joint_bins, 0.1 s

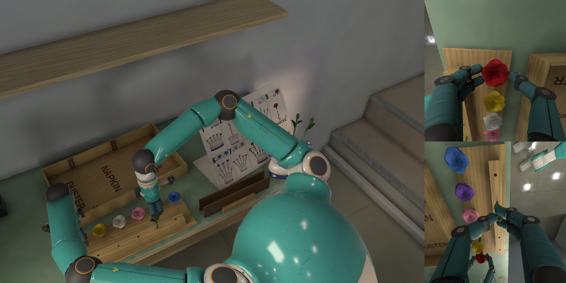R joints 148 28 -103 84 -54 73 101, 460 92 143, 0 1 -100, -90 43 0, 0, tips 0 -6 144, 12 8 146, -12 10 146. L joints 113 63 -84 68 -80 85 5, 634 282 61, 0 -1 -100, 90 -43 0, 44, tips 0 32 146, 12 -30 147, -12 -27 147. Torso joints 376. Base. Camera -127 556 1159, 43 -58 -70, -81 -59 -1

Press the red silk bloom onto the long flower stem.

128 128 128 128 128 128 128 0 128 128 128 128 128 128 128 128 128 128 128 128 128 128 128 128 51 128 122 126 128 133 127 128 133 127 128 128 128 128
